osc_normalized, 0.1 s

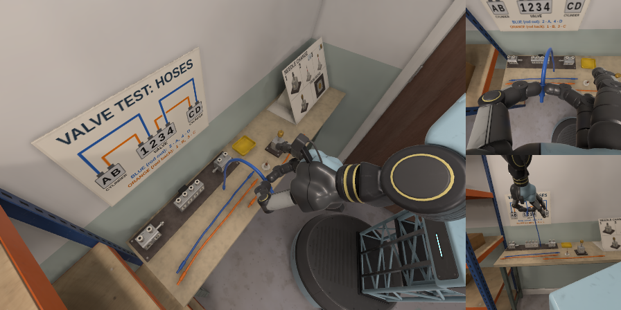R 614 164 405, 68 -19 -71, -36 -93 -9, 3, tips 0 -15 158, 30 99 174, 0 11 160, -30 98 175. Camera 624 401 831, 16 -55 -82, -96 -30 1

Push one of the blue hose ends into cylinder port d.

[0.013, -0.036, -0.002, -0.087, -0.006, 0.073, 1.00, 0.000, 0.000, 0.000, 0.000, 0.000, 0.000, 0.000, -0.006, -0.006, 0.000, -0.007, 0.003]
